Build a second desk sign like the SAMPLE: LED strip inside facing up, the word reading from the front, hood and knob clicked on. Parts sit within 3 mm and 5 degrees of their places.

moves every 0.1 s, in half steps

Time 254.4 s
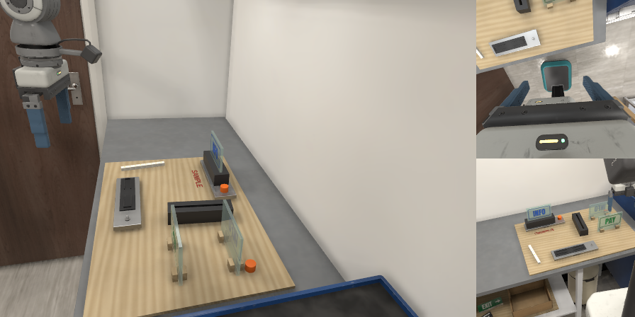C526 R418566396500600500514500401110e330477387

hold
B504500500
B513500500
B524500500
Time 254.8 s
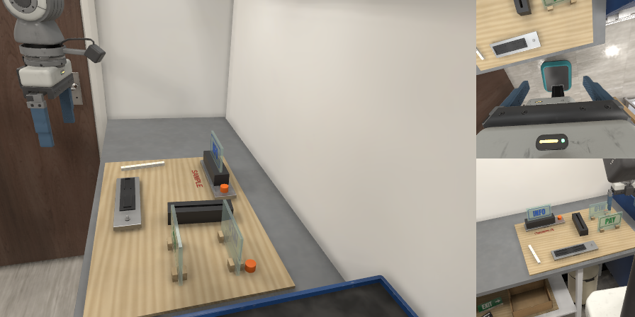C526 R421566396501600500514500401110e332477387

B533500500
B538500500
B539500500
B536500500
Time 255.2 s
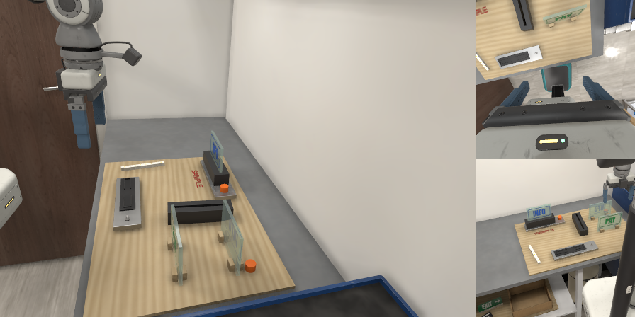C526 R437566398500600500514500401110e347477389

B528500500
B516500500
hold
hold
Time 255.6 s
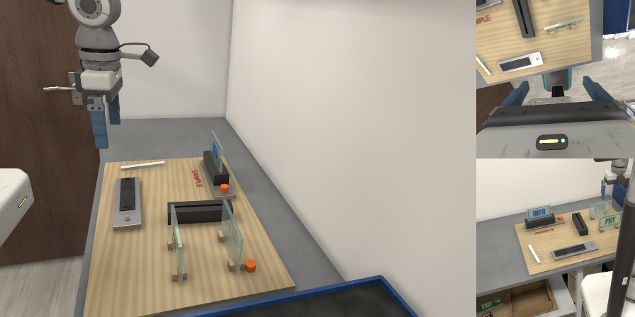C526 R442566399500600500514500401110e355477390

hold
hold
hold
hold
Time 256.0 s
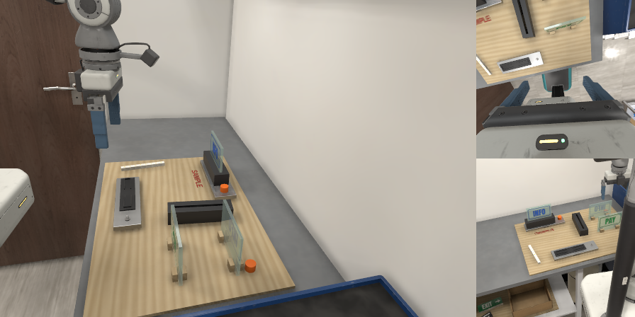C526 R442566399500600500514500401110e355477390

hold
R499502504500500500460
R498512520500498500460
R493526541500496500460
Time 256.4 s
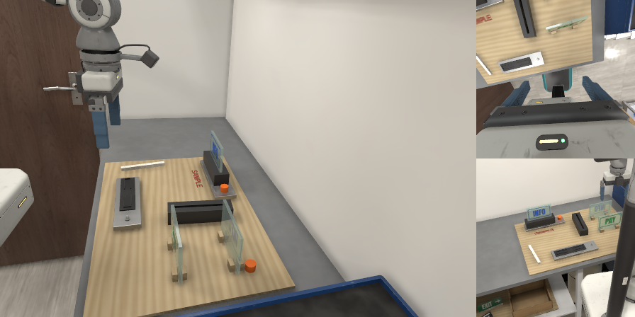C526 R442568402500600500515500401103e355477390

R492542568500494500460
R490550584500494500460
R487556591500492500460
R486558593500492500460
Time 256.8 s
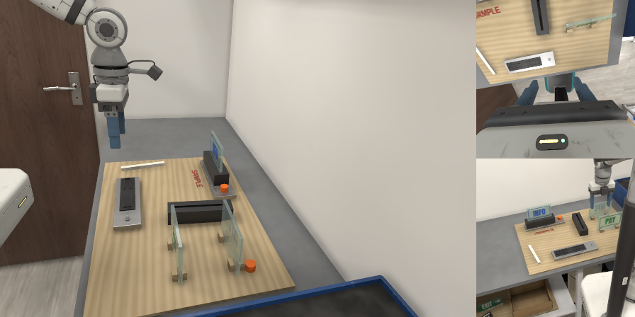C526 R440578419500600500519500402067e360478393

R486558593502492500465
R488556594502492500500
R488556594502492500500
R488558596502492498500
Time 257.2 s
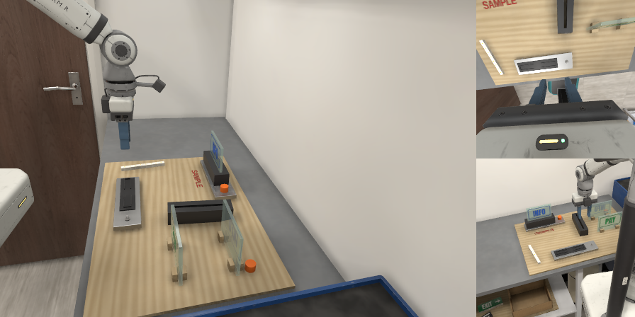C526 R437590438500600500525500403037e368480400

R488558596502492498500
R488558594500492500500
R488558594500492500500
R488558594502492500500
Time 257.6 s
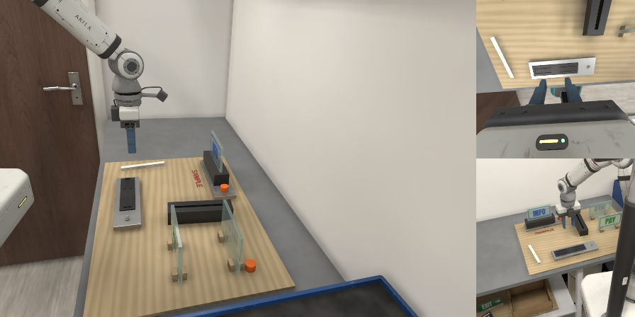C526 R434603458500600499530499405037e377484412

R488556596502492500500
R486558593502492500500
R488558594502492500500
R488558594502494500500
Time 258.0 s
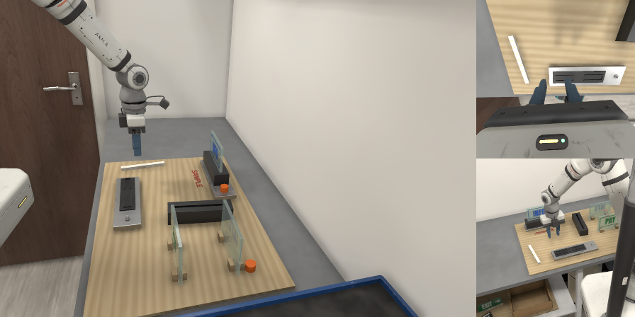C526 R431615477500600500535500406037e384491426

R488558596500494500500
R488558596500492498500
R488558592502492498500
R489558581502492500500
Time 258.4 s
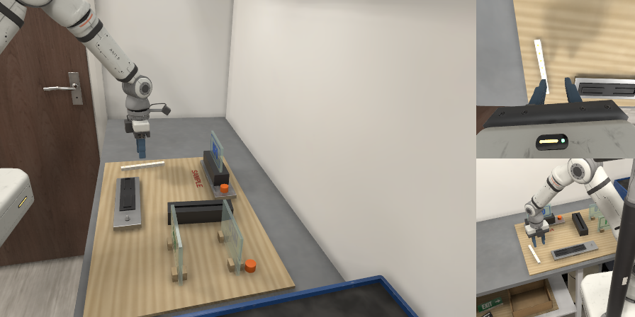C526 R429627497500600500540500408037e389501442

R494556558
R497550532
R500530510
R498510502
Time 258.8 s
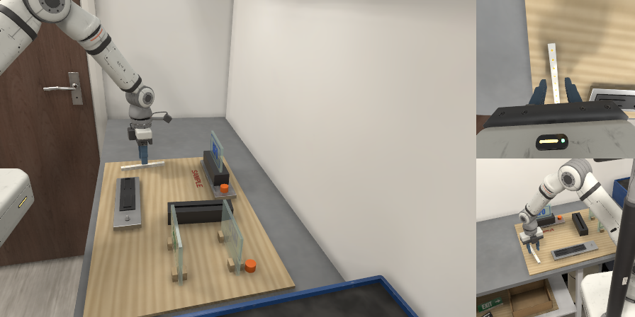C526 R428635503500600500542500409037e391509450

hold
hold
R500512500
R500524500
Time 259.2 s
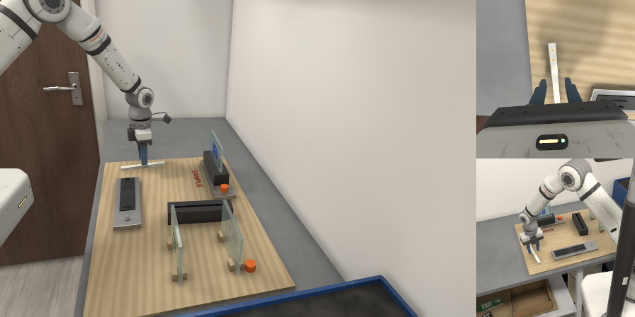C526 R428637503500600500542500409037e391510450

R498530502
R498526502
R498516500
hold
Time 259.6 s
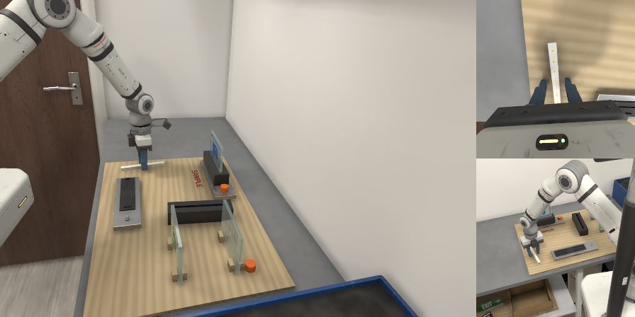C526 R427641503500600500542500409037e393513453

hold
R500498500500502498464
hold
R500500500500500500500
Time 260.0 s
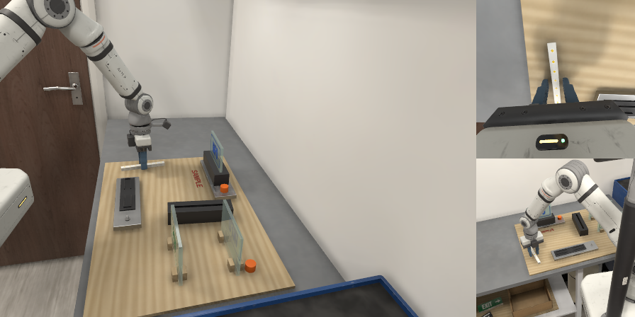C526 R427641503501600500541500409024e392512453

R500500500
hold
hold
hold
hold
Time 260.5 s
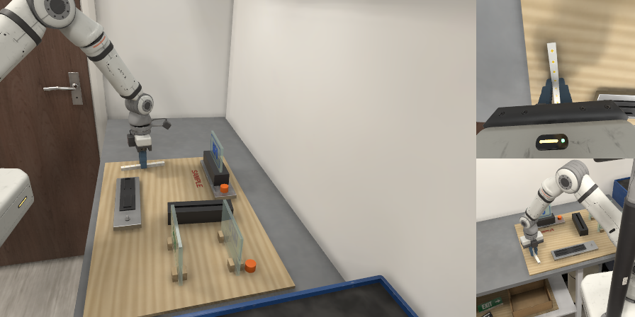C526 R427641503500600500541500409013e392513453

R501476496500504500500
R501456488500512500500
R500454463500534500500
R500470441500558500500
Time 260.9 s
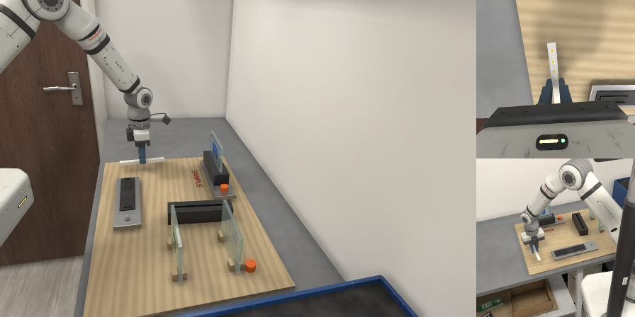C526 R427635500500600500531500405013e391508448

R503478429500572500500
R502482425500574500500
R502484425500574500500
R502484425500576500500
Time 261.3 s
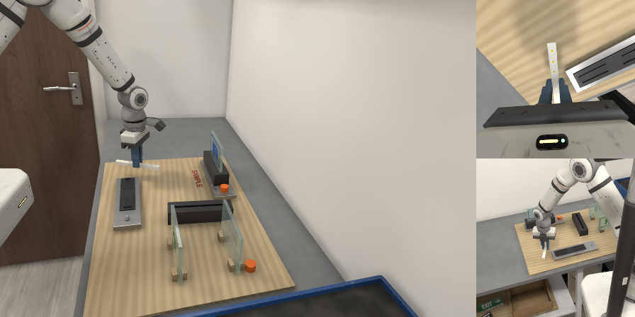C526 R428631484500600501479501402013e390500439

R502484425498576500500
R502484425498574500500
R502484425500574500500
R502484425500574500500
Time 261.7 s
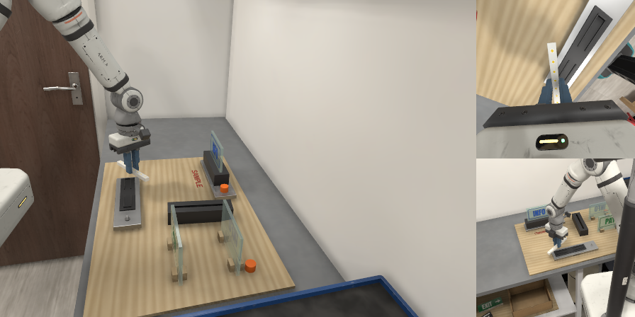C526 R429628469500600500431500428013e389494429

R501486427498574500500
R502492433498568500500
R502512451500548500500
R500530473500526500500
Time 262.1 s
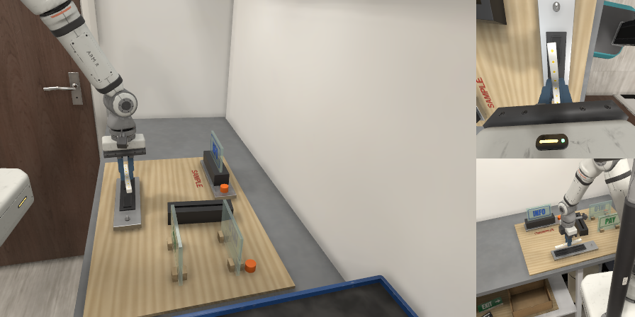C526 R429627455500600500406500466013e389491422

R500528490498512500500
hold
hold
hold
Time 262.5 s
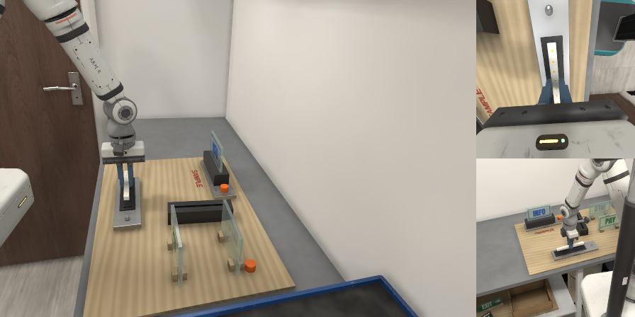C526 R429631454500600499404500471013e391493423

hold
hold
R500506500
R502514502
R502518502
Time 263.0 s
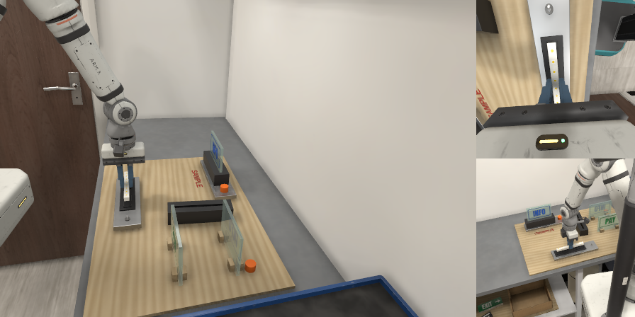C526 R429632454500600499404500471013e392494424

R500520500
R498518500
R500516500502502500500
R500510500
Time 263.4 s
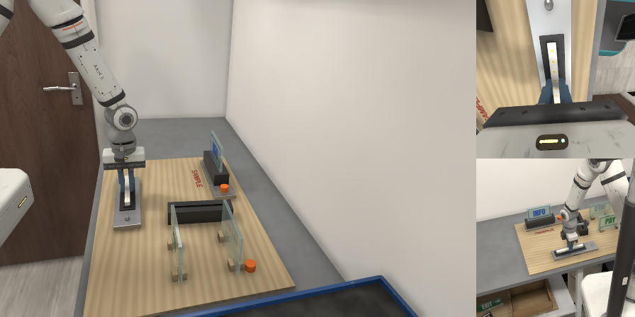C526 R429636454500600500404500472013e394495426

hold
hold
hold
R500500500500500500515
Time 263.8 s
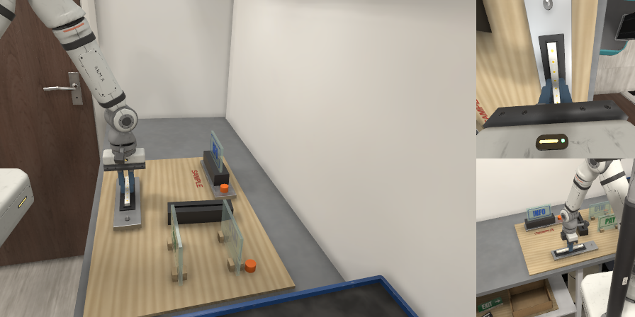C526 R429636454500600500404500472013e394496426

hold
hold
hold
hold
hold
